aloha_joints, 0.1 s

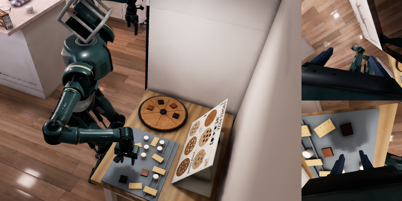R joints 103 98 -113 111 -95 82 -67, 318 -488 64, -1 1 -100, -99 16 1, 45. L joints 47 131 -36 127 122 -87 40, 221 443 264, 1 0 -100, 52 -85 0, 110. Torso joints 406. Base. Camera 459 -1181 1176, -4 71 -70, 100 8 3
[0.817, 2.282, -0.632, 2.220, 2.123, -1.518, 0.702, 1.00, 1.802, 1.713, -1.969, 1.935, -1.655, 1.430, -1.176, 0.41, 0.406, 0.000, 0.000, 0.000]

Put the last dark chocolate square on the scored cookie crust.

[0.816, 2.282, -0.633, 2.219, 2.122, -1.518, 0.702, 1.00, 1.830, 1.758, -1.974, 1.820, -1.655, 1.447, -1.346, 0.41, 0.406, 0.000, 0.000, 0.000]
